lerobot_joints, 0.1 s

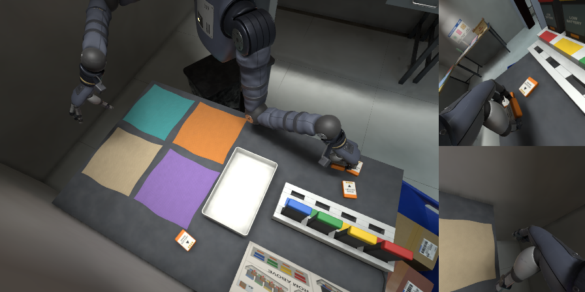R joints 85 13 -91 83 -130 76 -104, 623 21 200, 0 0 -100, 100 0 0, 96, tips 15 -12 123, 21 106 124, 4 106 125, -13 107 122, -28 104 102. L joints 0 6 105 120 -18 -93 17, -73 611 89, -4 -4 -100, 64 -77 1, 25, tips 15 -19 124, 15 -75 125, 6 -45 63, -10 -43 56, -22 -42 51. Torso joints 743. Base. Camera 425 732 891, -18 -45 -88, -88 48 -6
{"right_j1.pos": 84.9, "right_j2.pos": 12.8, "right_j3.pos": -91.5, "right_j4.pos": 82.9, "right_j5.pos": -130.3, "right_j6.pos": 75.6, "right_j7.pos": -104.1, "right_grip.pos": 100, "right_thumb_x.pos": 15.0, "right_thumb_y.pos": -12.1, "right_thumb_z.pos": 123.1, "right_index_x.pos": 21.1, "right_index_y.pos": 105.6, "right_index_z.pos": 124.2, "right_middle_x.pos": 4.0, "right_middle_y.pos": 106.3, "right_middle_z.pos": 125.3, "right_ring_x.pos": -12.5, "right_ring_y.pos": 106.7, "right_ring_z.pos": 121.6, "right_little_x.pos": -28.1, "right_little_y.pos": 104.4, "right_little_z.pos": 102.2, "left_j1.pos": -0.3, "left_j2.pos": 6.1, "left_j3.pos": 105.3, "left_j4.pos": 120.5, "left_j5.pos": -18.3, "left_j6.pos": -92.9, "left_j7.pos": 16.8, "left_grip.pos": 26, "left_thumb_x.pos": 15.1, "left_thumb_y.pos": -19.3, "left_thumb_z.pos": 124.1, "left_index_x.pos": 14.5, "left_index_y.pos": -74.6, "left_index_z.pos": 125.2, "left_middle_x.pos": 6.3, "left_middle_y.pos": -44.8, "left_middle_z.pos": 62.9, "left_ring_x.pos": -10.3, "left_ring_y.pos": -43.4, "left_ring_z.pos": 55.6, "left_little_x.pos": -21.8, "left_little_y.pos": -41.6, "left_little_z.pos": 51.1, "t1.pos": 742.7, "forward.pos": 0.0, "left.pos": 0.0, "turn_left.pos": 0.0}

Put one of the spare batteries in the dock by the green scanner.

{"right_j1.pos": 84.9, "right_j2.pos": 12.9, "right_j3.pos": -91.5, "right_j4.pos": 82.9, "right_j5.pos": -130.4, "right_j6.pos": 75.6, "right_j7.pos": -104.1, "right_grip.pos": 100, "right_thumb_x.pos": 14.9, "right_thumb_y.pos": -12.0, "right_thumb_z.pos": 123.1, "right_index_x.pos": 21.1, "right_index_y.pos": 105.6, "right_index_z.pos": 124.3, "right_middle_x.pos": 3.9, "right_middle_y.pos": 106.3, "right_middle_z.pos": 125.3, "right_ring_x.pos": -12.6, "right_ring_y.pos": 106.7, "right_ring_z.pos": 121.6, "right_little_x.pos": -28.2, "right_little_y.pos": 104.3, "right_little_z.pos": 102.2, "left_j1.pos": 1.2, "left_j2.pos": 6.5, "left_j3.pos": 108.4, "left_j4.pos": 122.0, "left_j5.pos": -11.5, "left_j6.pos": -91.8, "left_j7.pos": 17.6, "left_grip.pos": 10, "left_thumb_x.pos": 16.1, "left_thumb_y.pos": -38.0, "left_thumb_z.pos": 120.0, "left_index_x.pos": 16.9, "left_index_y.pos": -55.9, "left_index_z.pos": 121.0, "left_middle_x.pos": 6.3, "left_middle_y.pos": -44.8, "left_middle_z.pos": 62.8, "left_ring_x.pos": -10.4, "left_ring_y.pos": -43.7, "left_ring_z.pos": 55.3, "left_little_x.pos": -21.3, "left_little_y.pos": -41.6, "left_little_z.pos": 51.2, "t1.pos": 743.3, "forward.pos": 0.0, "left.pos": 0.0, "turn_left.pos": 0.0}
